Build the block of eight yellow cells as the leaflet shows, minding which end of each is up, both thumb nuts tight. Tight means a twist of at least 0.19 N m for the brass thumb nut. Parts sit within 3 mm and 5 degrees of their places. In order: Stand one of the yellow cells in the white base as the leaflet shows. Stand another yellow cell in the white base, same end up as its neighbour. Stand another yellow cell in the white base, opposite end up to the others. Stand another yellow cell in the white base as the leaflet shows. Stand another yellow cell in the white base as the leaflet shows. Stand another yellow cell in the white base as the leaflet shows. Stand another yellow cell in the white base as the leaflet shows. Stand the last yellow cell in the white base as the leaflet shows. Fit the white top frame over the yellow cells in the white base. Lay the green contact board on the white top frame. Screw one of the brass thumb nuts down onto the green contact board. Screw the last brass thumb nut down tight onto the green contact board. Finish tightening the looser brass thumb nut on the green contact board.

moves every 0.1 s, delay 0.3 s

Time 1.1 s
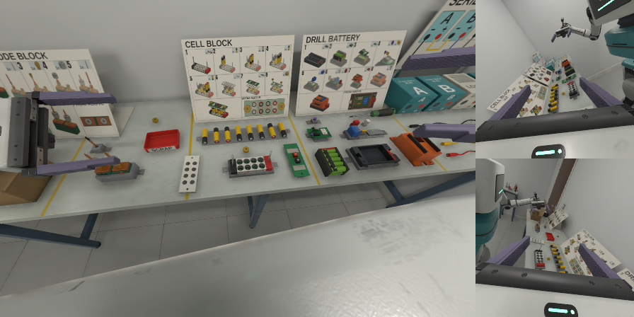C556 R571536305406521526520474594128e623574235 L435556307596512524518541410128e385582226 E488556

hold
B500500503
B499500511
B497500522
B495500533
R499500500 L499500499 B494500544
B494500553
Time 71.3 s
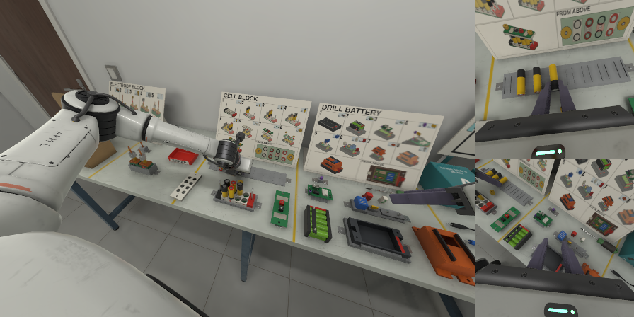C540 R604583308488582556598500521036e627543198 L502623373518582555595500469020e424534323 E527540

L500485500
L500471500501502501500
L499460500502504504500e496479497
L499458501504508509500e499475497
L499464501506513513500e502477497
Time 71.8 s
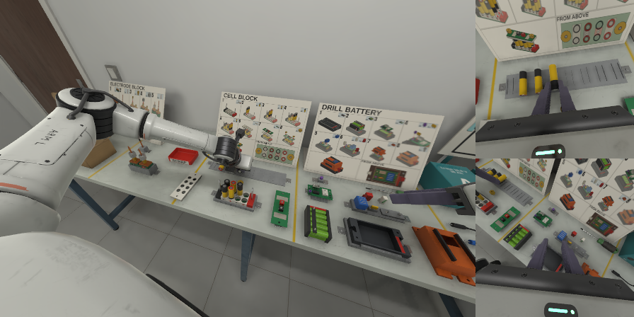C540 R604583308488582556598500521036e627543198 L502616373518582555595501468020e422531322 E527540

L499477499508518518500
L499487497509520522500
L499492491509522524500
L500493484508522525500
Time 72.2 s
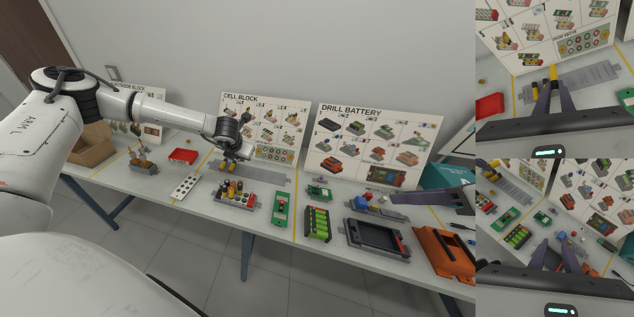C540 R604583308488582556598500521036e627543198 L502601373513580559585522451020e423521321 E527540

L499492478507521527500
L499491475506521528500e522488500
L500491473505521529500e523489500
L500492473504520529500e528485498
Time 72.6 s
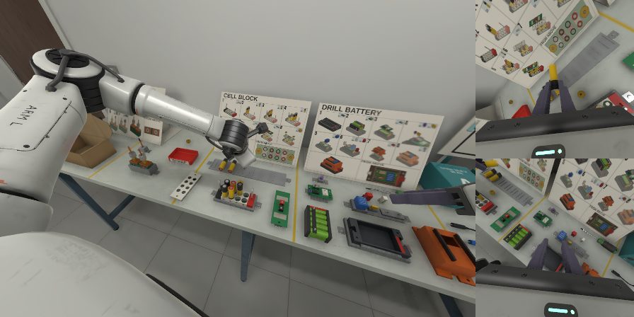C540 R604583308488582556598500521036e627543198 L501598367506576565556552435020e428517321 E527540

L499491473502519530500
L499491472501519531500
L499491472500518531500
L499492472499517531500
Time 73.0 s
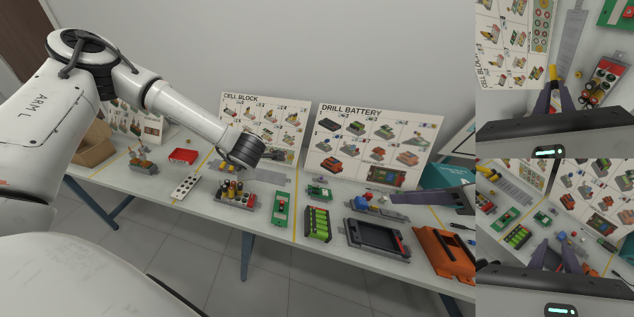C540 R604583308488582556598500521036e627543198 L501593354493570571499571430020e442509320 E527540

L499492472497517532500
L499491473496517532500
L499492477494516532500
L499494483493515532500
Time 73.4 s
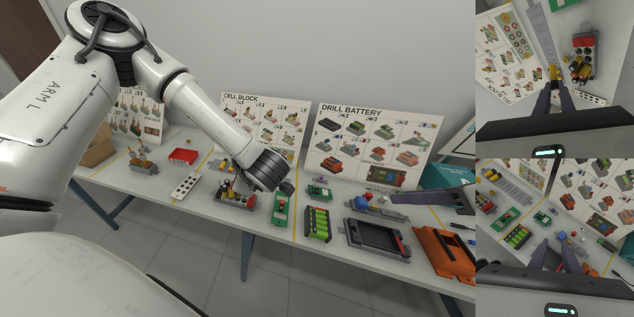C540 R604583308488582556598500521036e627543198 L500590343482565574454560435020e453504317 E527540

L499496490493513528500
L498498495493510523500
L498501499495507517500
L499505500497505511500
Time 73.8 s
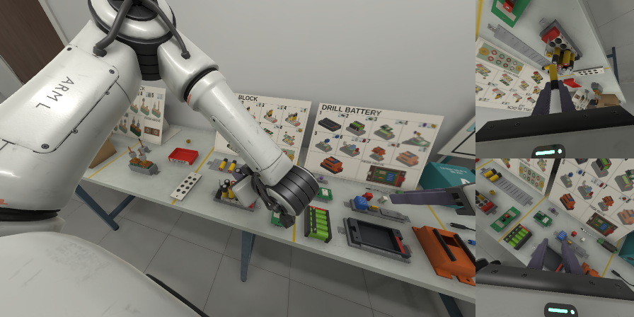C540 R604583308488582556598500521036e627543198 L500587334468560574416519449020e469500311 E527540

L500514500
L500523500
L500529500500500500500
L500531500
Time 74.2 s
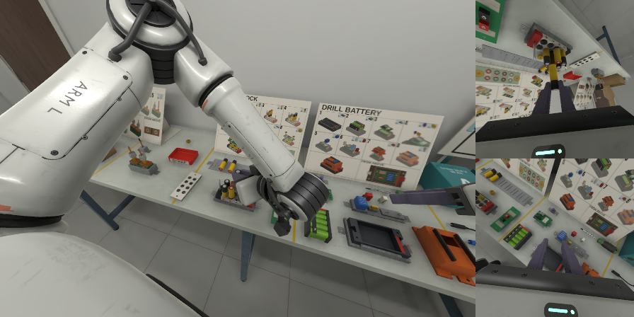C540 R604583308488582556598500521036e627543198 L499590334463557573411500455020e473502310 E527540

L500524500e510514501
L500514500
L500506499
L500502499
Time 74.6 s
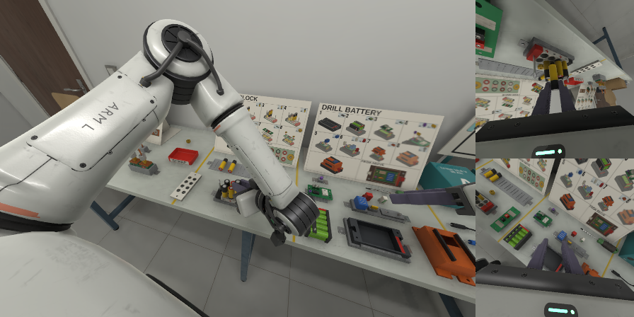C540 R604583308488582556598500521036e627543198 L499602334463557573411500455020e478510311 E527540

hold
L500500500
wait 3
L500501500
L500504500
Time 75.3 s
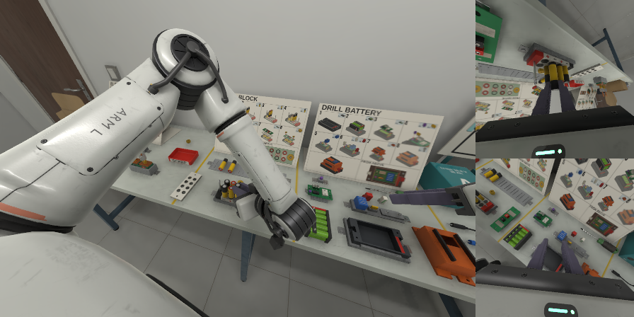C540 R604583308488582556598500521036e627543198 L499604334463557573411500455020e479511312 E527540

L501508500
L501511500
L500513500
L500510500
L500506500
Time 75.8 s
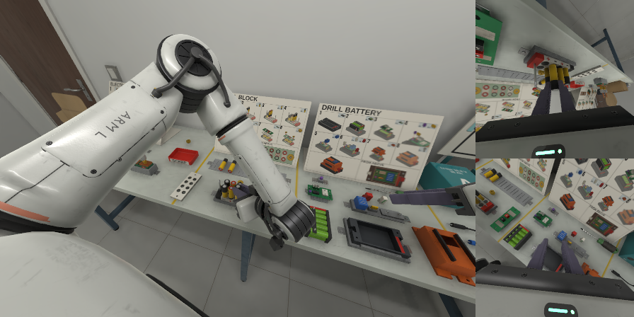C540 R604583308488582556598500521036e627543198 L499607334463557573411500455020e480514312 E527540

hold
hold
L500500500
hold
